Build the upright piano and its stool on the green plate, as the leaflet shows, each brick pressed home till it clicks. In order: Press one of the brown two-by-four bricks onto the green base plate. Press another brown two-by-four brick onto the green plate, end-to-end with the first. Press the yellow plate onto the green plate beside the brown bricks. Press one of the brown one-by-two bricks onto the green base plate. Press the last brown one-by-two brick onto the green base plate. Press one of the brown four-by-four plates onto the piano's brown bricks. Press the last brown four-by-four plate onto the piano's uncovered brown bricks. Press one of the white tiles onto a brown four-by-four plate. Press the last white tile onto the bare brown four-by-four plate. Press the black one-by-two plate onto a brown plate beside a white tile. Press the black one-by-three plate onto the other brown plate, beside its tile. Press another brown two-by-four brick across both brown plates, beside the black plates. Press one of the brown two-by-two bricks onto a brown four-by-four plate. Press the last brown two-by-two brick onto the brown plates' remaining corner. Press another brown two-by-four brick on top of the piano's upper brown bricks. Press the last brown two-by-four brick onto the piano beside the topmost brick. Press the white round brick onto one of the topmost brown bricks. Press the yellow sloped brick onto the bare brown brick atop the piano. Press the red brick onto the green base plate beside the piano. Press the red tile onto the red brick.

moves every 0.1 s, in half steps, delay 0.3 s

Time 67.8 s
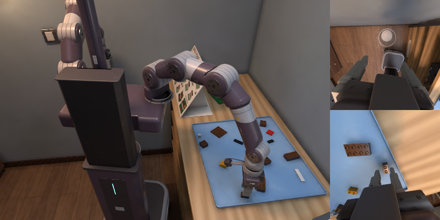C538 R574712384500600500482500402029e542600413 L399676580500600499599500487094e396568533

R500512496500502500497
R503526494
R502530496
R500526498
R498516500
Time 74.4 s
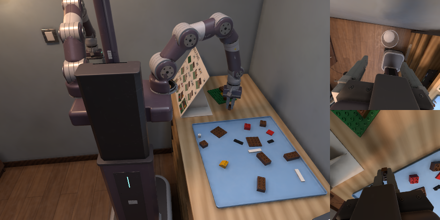C538 R584705513500600500597500475015e555585502 L387676581500600499600500503094e391568534

R495488542500466500500
R494492544502464501500
R497494543502464501500
R496496538502464501500
R494498536500464500500
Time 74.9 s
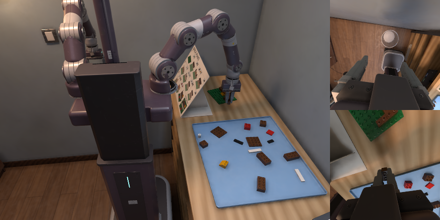C538 R583700521500600500600500498015e552582507 L387676581500600499600500503094e391568534

R496498536501464498500
R496498536502464499500
R495498534502464501500
R495498532500464500500
R496500530500464500500
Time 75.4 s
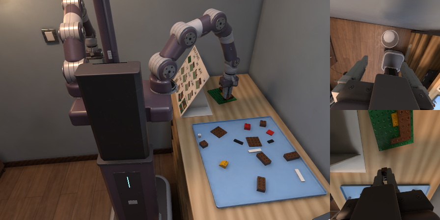C538 R583700533500600500595500533015e550584513 L387676581500600499600500503094e391568534

R496500530502464501500
R496500530502466499500
R495498532501464498500
R496500530500464500500
R498500531502464501500
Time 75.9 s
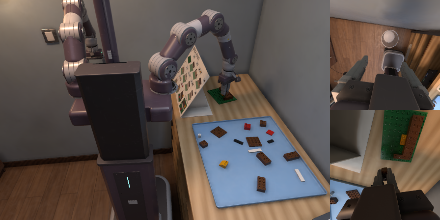C538 R582700542499600500578501563015e549586518 L387676581500600499600500503094e391568534

R496500530502464501500
R496500530501464498500
R496502530501464498500
R495502532502464501500
R495502534502464501500
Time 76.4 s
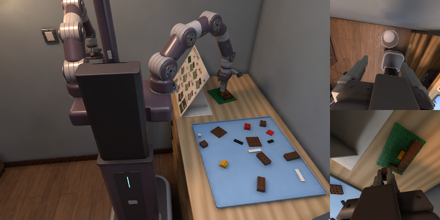C538 R581701551499600500552500586015e548589523 L387676581500600499600500503094e391568534

R497502534501466498500
R497502534501466498500
R496502536502464501500
R494504538502464501500
R495506540501464498500
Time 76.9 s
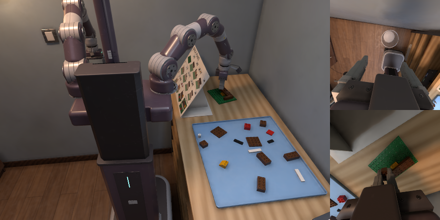C538 R581702560500600500520500598015e546593528 L387676581500600499600500503094e391568534

R495508540501466498500
R494508538502468501500
R497508532502472501500
R497508526502478499500
R497508518502484499500
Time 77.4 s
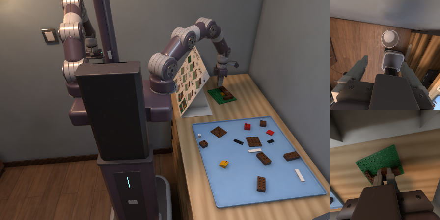C538 R580704572500600499486501599015e545599534 L387676581500600499600500503094e391568534

R495510509500490500500
R498510506500494500500
R498510501
R498508499
R499504498
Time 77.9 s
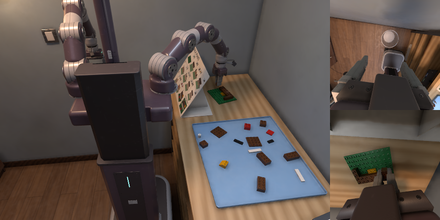C538 R579707578500600500467500594015e544605537 L387676581500600499600500503094e391568534

hold
hold
hold
R496500499
R496504499498500499500
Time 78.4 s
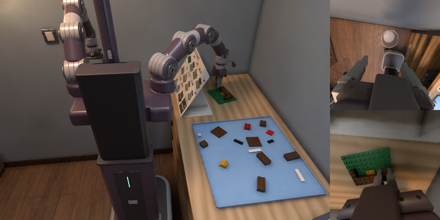C538 R579710579500600500466500594015e544608538 L387676581500600499600500503094e391568534

R496516499
R498526499
R501526498
R501520498
R501512498
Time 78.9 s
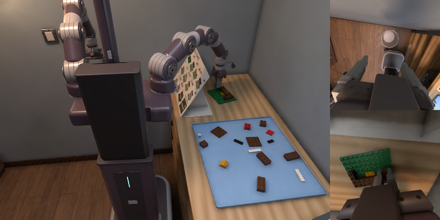C538 R579712579500600499466501594015e544610539 L387676581500600499600500503094e391568534

R498508499500500500500
R497510497
R499512498
R499510498
R499506498
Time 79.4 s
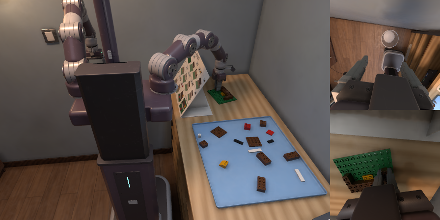C538 R579717579500600499466501594015e545615539 L387676581500600499600500503094e391568534

hold
hold
R499502498
R497498497500500500510
R497496497500500500509
R499496498
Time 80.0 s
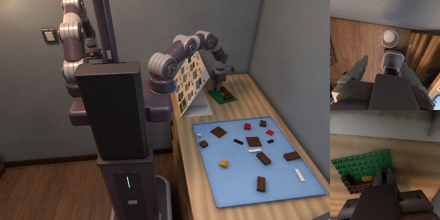C538 R579718579500600499466501594015e545616539 L386676581500600499600500503094e391568534

L499498498
R499492498
R497472495
R499454487500504500500
R502456453500516500500
